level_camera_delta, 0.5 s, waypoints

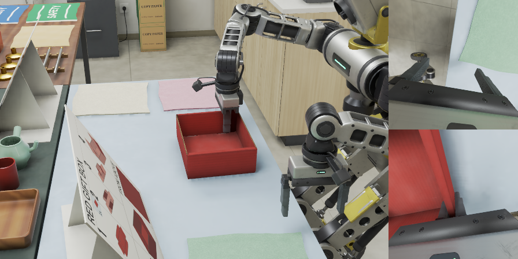R 90 711 1330, 0 100 3, -16 -3 99, 9. L 250 666 876, 1 100 -1, -100 1 -7, 110. Base. Camera 739, 0 48 88, 100 1 0

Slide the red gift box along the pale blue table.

R425499493500500501497 L500500500 B501500500
